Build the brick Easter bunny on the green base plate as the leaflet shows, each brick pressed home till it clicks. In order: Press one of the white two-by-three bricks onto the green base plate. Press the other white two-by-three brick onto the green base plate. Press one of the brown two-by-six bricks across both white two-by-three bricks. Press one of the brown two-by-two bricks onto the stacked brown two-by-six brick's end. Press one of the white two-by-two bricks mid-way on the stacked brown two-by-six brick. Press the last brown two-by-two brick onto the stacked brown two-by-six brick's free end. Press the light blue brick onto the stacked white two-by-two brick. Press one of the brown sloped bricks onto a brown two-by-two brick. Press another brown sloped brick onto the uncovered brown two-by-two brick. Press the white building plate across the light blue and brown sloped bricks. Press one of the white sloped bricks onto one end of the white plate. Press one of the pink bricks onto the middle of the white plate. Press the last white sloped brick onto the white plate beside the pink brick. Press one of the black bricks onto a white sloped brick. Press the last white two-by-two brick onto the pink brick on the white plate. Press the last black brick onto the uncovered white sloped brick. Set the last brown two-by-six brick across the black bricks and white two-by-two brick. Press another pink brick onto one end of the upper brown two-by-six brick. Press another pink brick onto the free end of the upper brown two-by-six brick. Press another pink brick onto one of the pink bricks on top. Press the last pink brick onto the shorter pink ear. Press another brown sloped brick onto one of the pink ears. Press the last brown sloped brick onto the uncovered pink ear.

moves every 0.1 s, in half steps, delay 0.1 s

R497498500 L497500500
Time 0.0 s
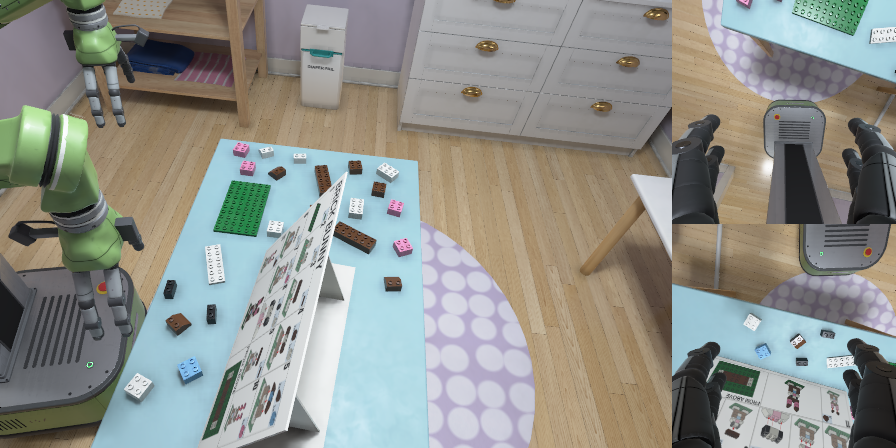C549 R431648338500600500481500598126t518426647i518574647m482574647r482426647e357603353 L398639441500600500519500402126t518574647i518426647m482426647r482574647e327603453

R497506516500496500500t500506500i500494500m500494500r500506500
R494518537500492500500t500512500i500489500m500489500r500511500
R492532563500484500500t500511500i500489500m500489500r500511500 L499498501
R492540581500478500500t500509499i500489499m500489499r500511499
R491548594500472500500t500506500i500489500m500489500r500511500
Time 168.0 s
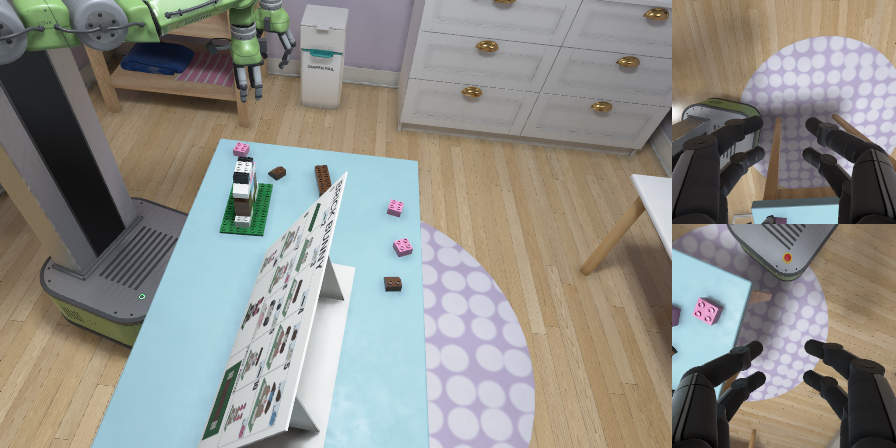C549 R454672508500600500472500596042t519471647i518529647m482529646r482471646e395609463 L467672548500600500598500479043t518529647i518471647m482471646r482529646e401625525

B490562425
B490564423
B490565422
B490566421
B490566421
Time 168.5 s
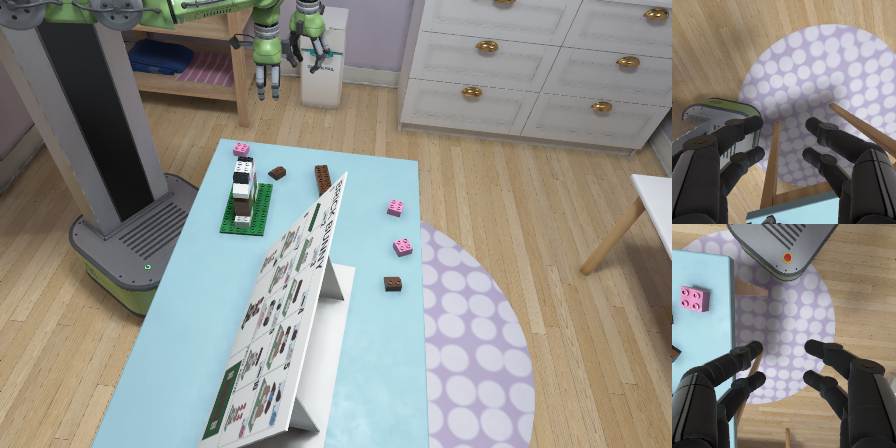C549 R466672510500600500497500600042t519471647i518529647m482529646r482471646e398609479 L489672545500600500589500455043t518529647i518471647m482471646r482529646e417625538

B490566421
B490565421
B490565422
B490564423
B490563425
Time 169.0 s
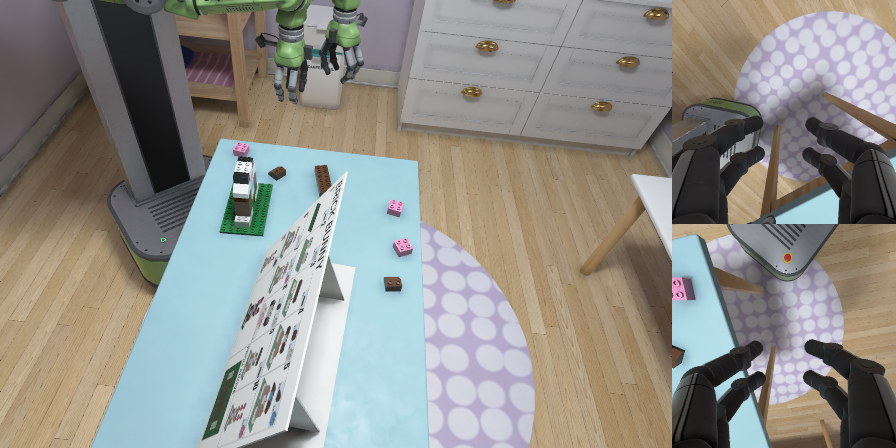C549 R482672508500600500529500596042t519471647i518529647m482529646r482471646e409609502 L515672534500600500571500429043t518529647i518471647m482471646r482529646e447625550

B490561427
B490559429
B491557431
B491555433
B491552437
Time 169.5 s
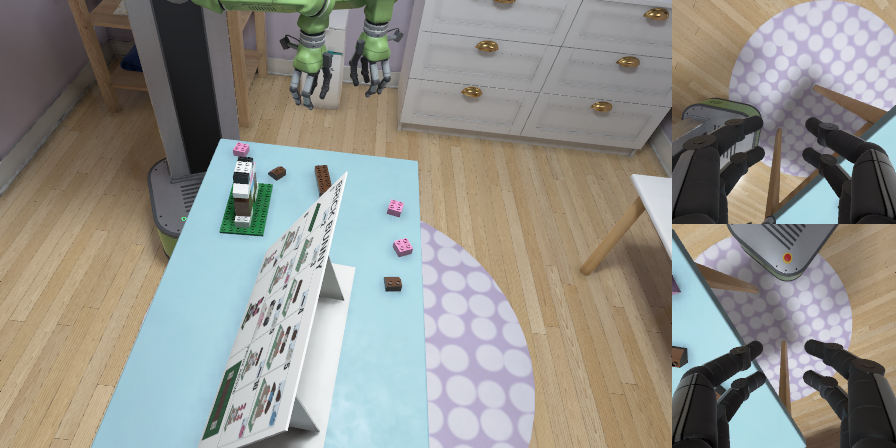C549 R494672502500600500553500585042t519471647i518529647m482529646r482471646e421609515 L533672519500600500550500413043t518529647i518471647m482471646r482529646e470625553

B492549440
B492547444
B492543448
B493539453
R500504497 B494536457
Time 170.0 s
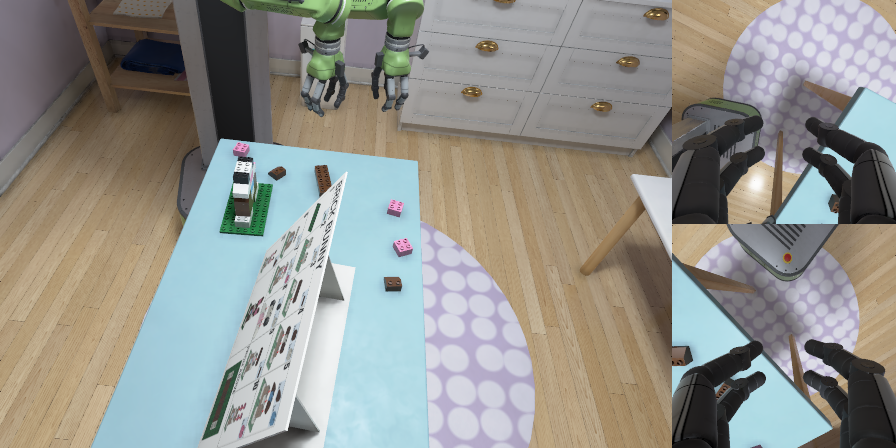C549 R502672496500600500568500573042t519471647i518529647m482529646r482471646e431609522 L543672506500600500532500405043t518529647i518471647m482471646r482529646e486625551

B494532461
B494528466
B495524471
B496520476
B497515482
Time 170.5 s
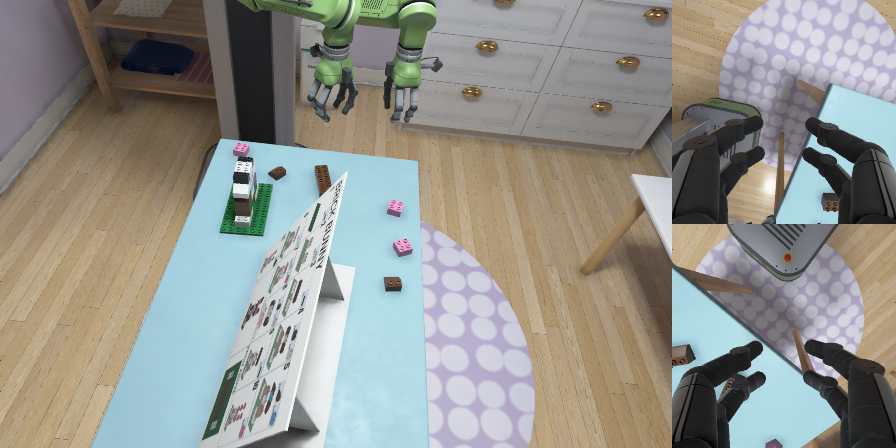C549 R506672491500600500577500564042t519471647i518529647m482529646r482471646e440609527 L549672495500600500519500402043t518529647i518471647m482471646r482529646e498625547

B498511487
B500507491
hold
hold
hold
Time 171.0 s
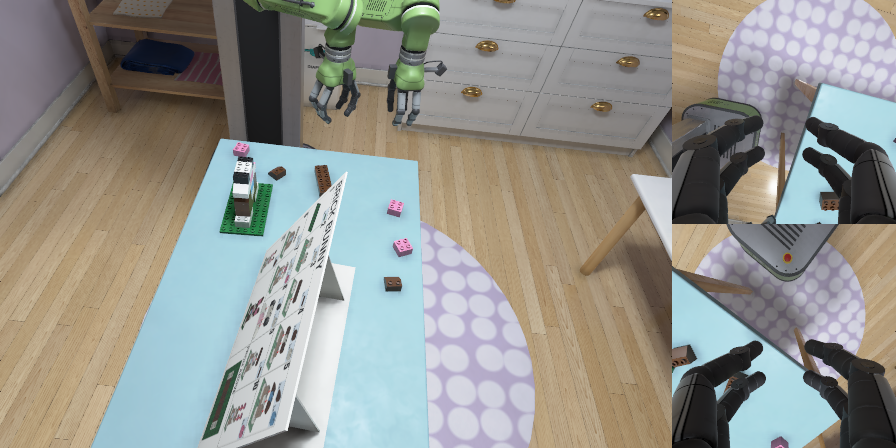C549 R507672490500600500580500560042t519471647i518529647m482529646r482471646e443609528 L550672492500600500515500401043t518529647i518471647m482471646r482529646e502625547

B500500500
L503504497 B500504495
R504504498 B501513484
B504525470
B507536456
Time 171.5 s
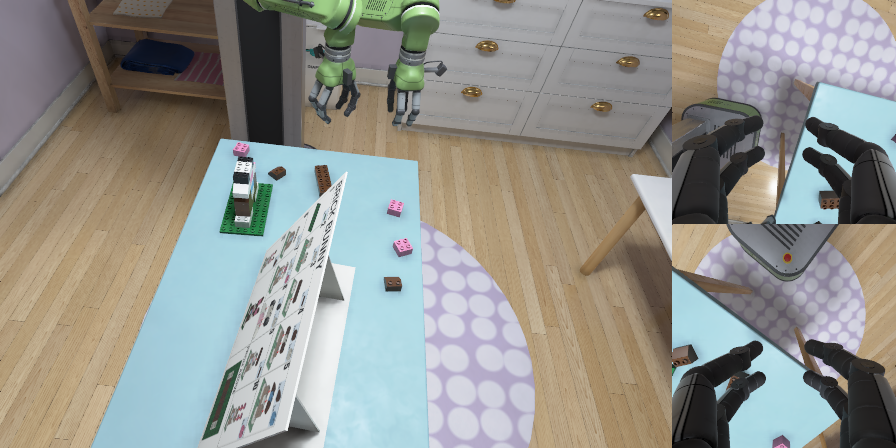C549 R507672489501600500581500559042t519471647i518529647m482529646r482471646e445609528 L550671490501600500513500401043t518529647i518471647m482471646r482529646e503625546

B509544445
B509550439
B508553437
B507553437
B507550439
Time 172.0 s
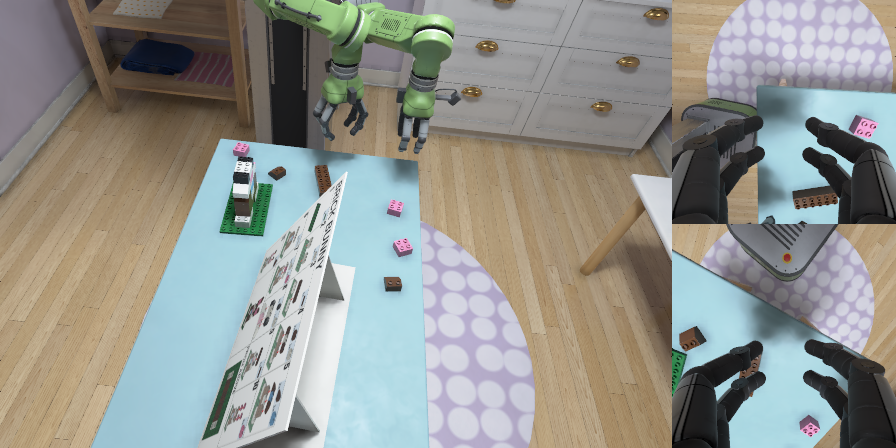C549 R512672471500600500591500542042t519471647i518529647m482529646r482471646e458609523 L554672464500600500494500400043t518529647i518471647m482471646r482529646e519625528

B506544446
B505535456
B504525468
B502514482
hold
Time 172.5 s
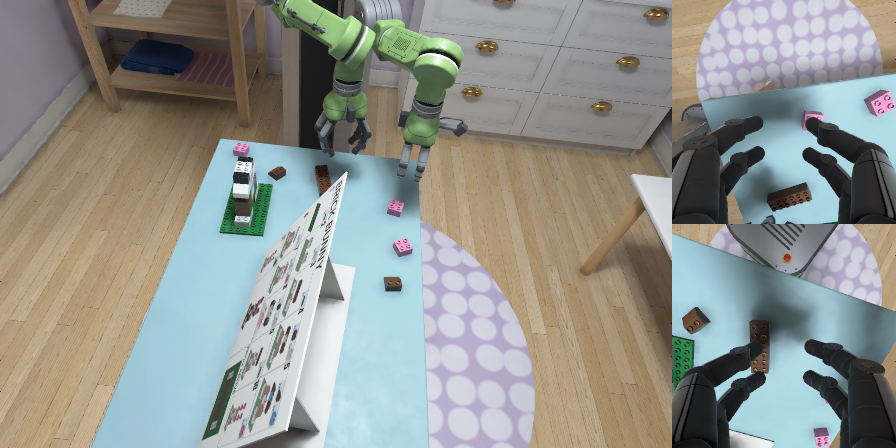C549 R512672456500600500597500525042t519471647i518529647m482529646r482471646e469609517 L552672441500600500476500403043t518529647i518471647m482471646r482529646e529625511

hold
hold
hold
hold
hold
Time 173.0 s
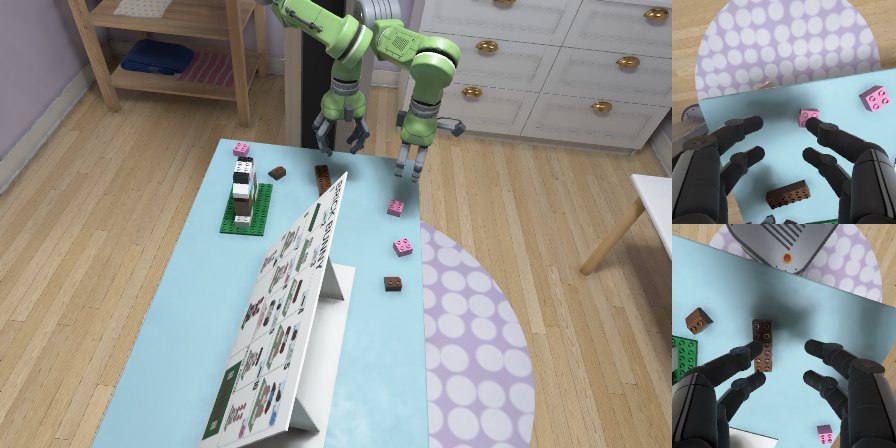C549 R511672456500600500597500524042t519471647i518529647m482529646r482471646e469609517 L551671441500600500475500403043t518529647i518471647m482471646r482529646e530625510

hold
hold
hold
hold
R492520488500502500500
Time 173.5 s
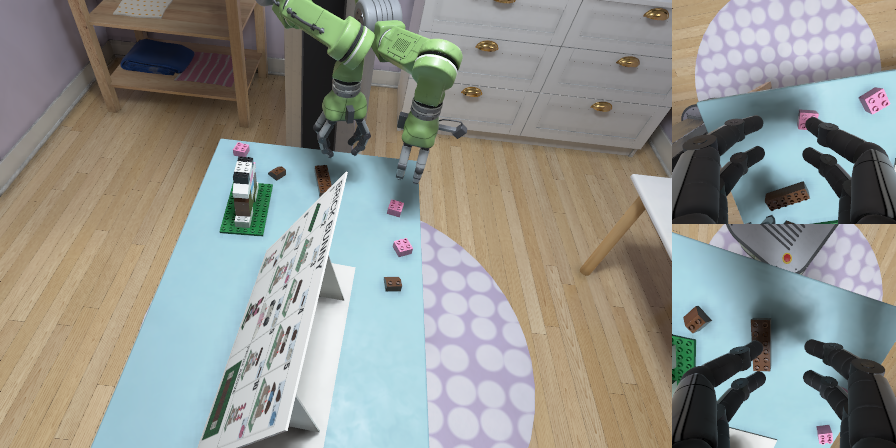C549 R512672456500600500597500524042t519471647i518529647m482529646r482471646e470609517 L552672440500600500475500403043t518529647i518471647m482471646r482529646e530625510

R480534480500504500500
R470548473500506500500
R467552471500506500500
R473548476
R482538481500504500500
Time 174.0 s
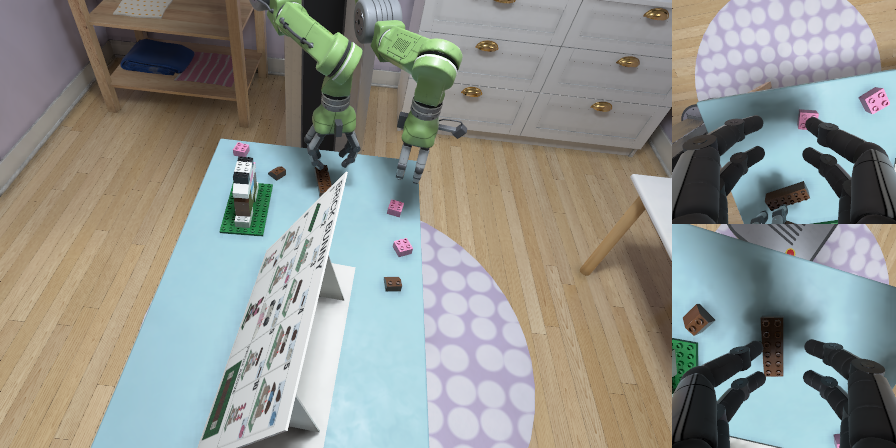C549 R505681451500600500598500520042t519471647i518529647m482529646r482471646e467612514 L552672440500600500475500403043t518529647i518471647m482471646r482529646e530625510

R494522489
R500512494
hold
hold
R502504494
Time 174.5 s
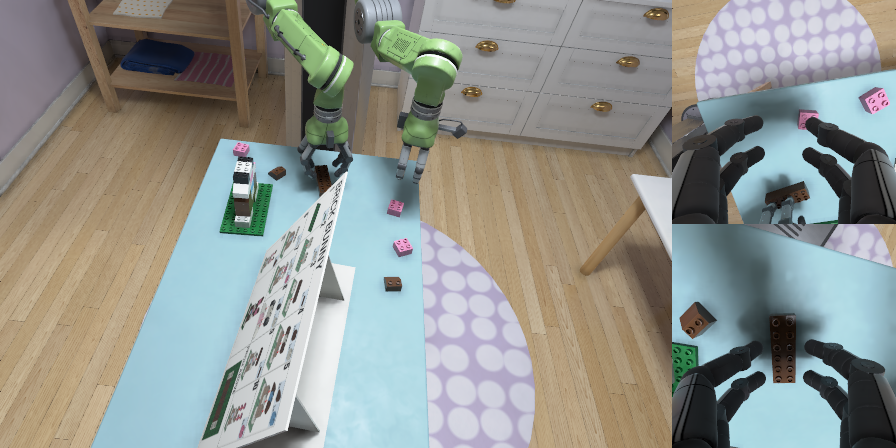C549 R503685450500600500598500518042t519471647i518529647m482529646r482471646e466613514 L552672440500600500475500403043t518529647i518471647m482471646r482529646e530625510

hold
R505504494
hold
R505504494
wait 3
R500524497
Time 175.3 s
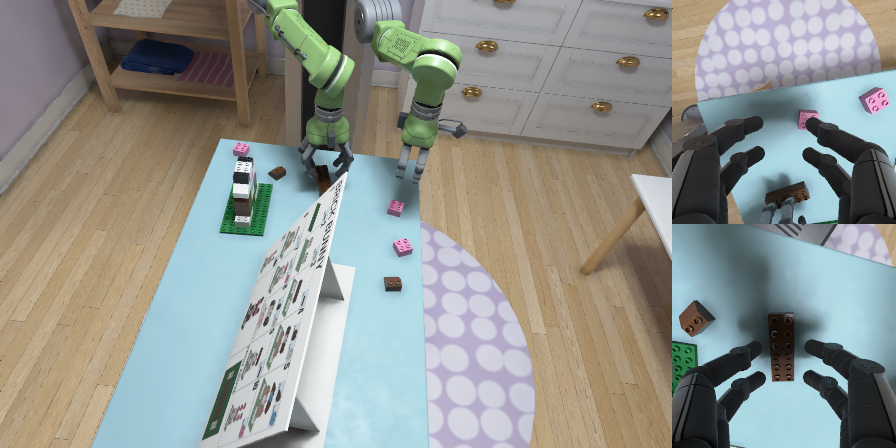C549 R504684450500600500598500518042t519471647i518529647m482529646r482471646e467613513 L552672440500600500475500403043t518529647i518471647m482471646r482529646e530625510

R500542497
R500548497
R501540493500498500500t500503500i500497500m500498500r500502500
R502528494t500508500i500491500m500492500r500508500
R502516494t500503499i500495499m500495499r500505499
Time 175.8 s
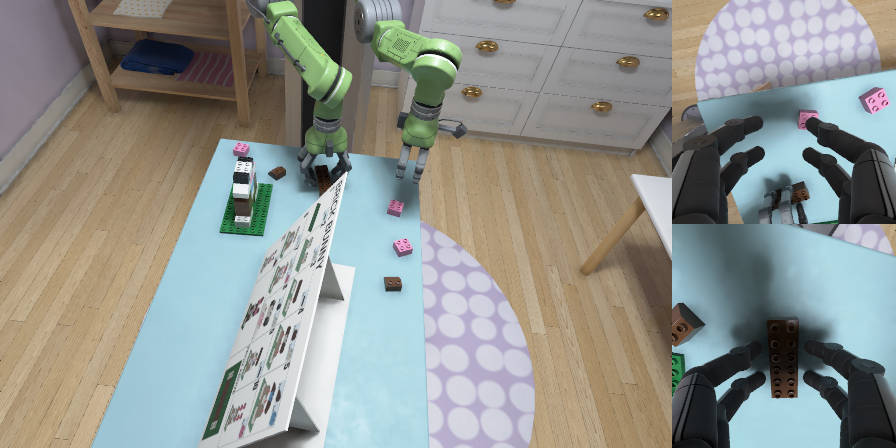C549 R503693450500600500598500519040t519473647i518528647m482528646r482472646e467615513 L552672440500600500475500403043t518529647i518471647m482471646r482529646e530625510

Rt500514495i500479493m500478493r500521493
Rt500503500i500497500m500497500r500502500
Rt500502500i500497500m500497500r500503500
R502502494t500515495i500478492m500478492r500522492
R502484494t500528487i500460478m500460479r500540479
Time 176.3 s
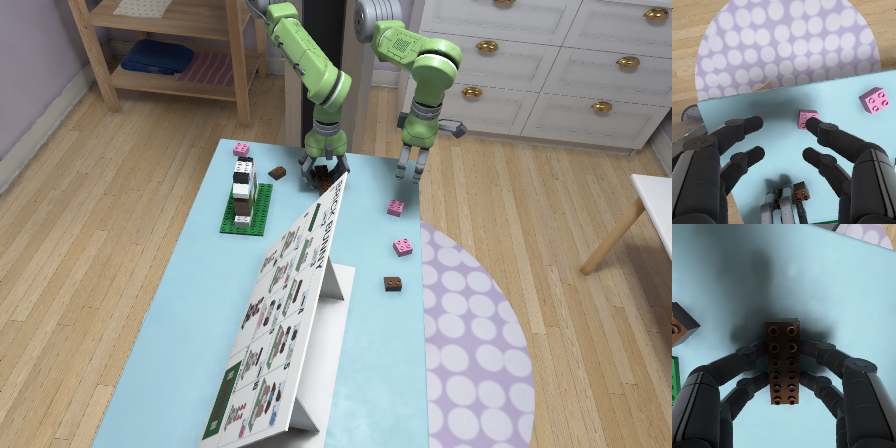C549 R503693450500600500598500519029t519477646i518522646m482522646r482477646e467615513 L552672440500600500475500403043t518529647i518471647m482471646r482529646e530625510

R502462494t500533483i500455471m500455472r500545472
R497440492501502501500t500532483m500456472
R488424487501504501500i500456472
R472416478501506501500
R458416468501508501500
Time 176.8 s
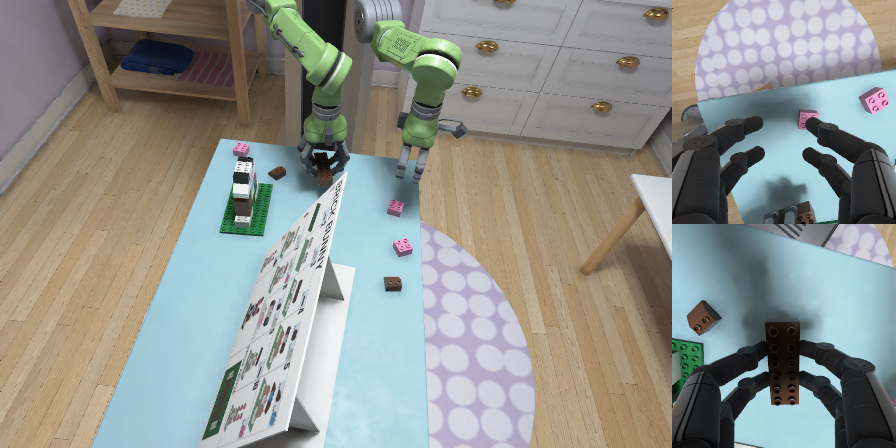C549 R501678449500600500598500517025t519480645i518520646m482520646r482480645e465611513 L552672440500600500475500403043t518529647i518471647m482471646r482529646e530625510

R444422461501510501500e473462495 Le495498514
R436430454501510501500e470460489 Le495500514
R429444450501510501500
R423456448501510501500
R416472444500510500500
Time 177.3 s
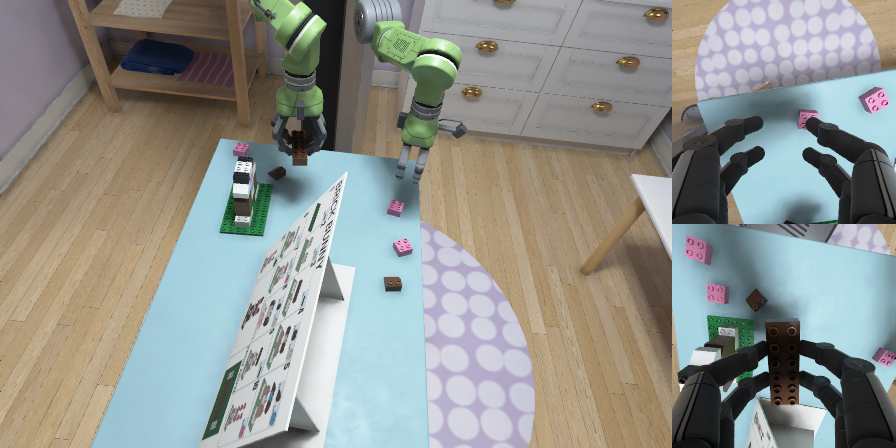C549 R487660440500600500600500510025t519480645i518520646m482520646r482480645e459603509 L552672440500600500475500403043t518529647i518471647m482471646r482529646e530625510

R414490443500510500500
R419506444501508501500
R428514449501508501500
R447520461
R469524475499502501500
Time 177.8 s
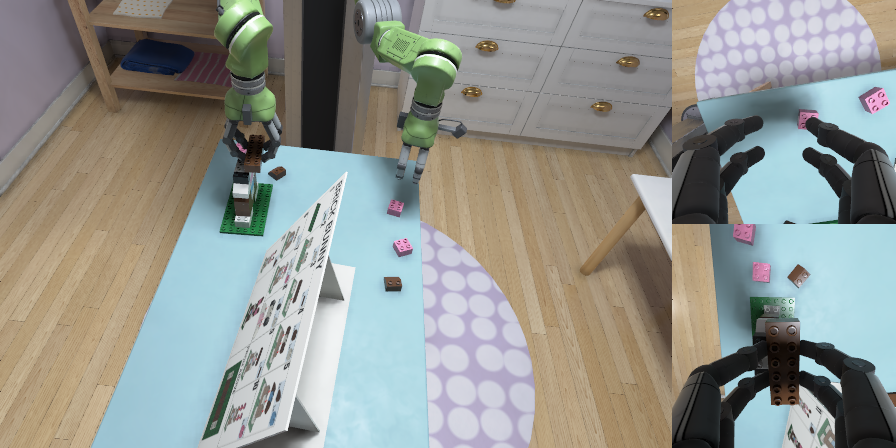C549 R465657428500600501600500501025t519480645i518520646m482520646r482480645e450598500 L552672440500600500475500403043t518529647i518471647m482471646r482529646e530625510

R488518484
hold
hold
hold
R503506500500504500500
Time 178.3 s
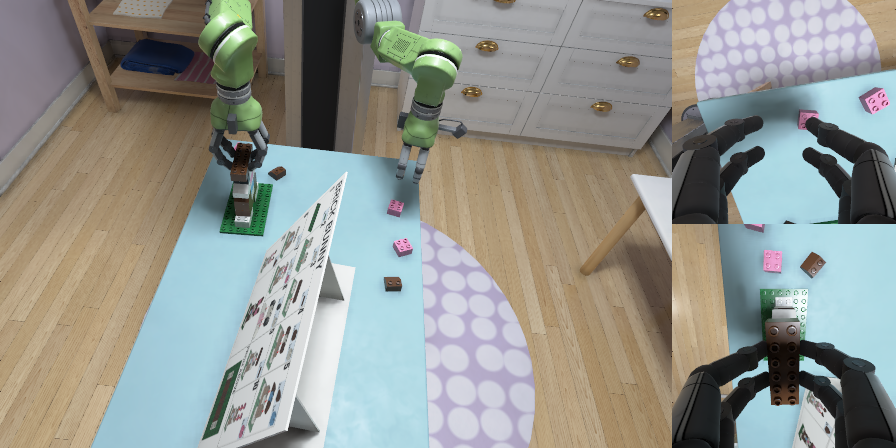C549 R461659425500600500600500500025t519480645i518520646m482520646r482480645e449598498 L552672440500600500475500403043t518529647i518471647m482471646r482529646e530625510

R503510505499508501500
R503512503
R501512496500500500500
R499510492
R499506492
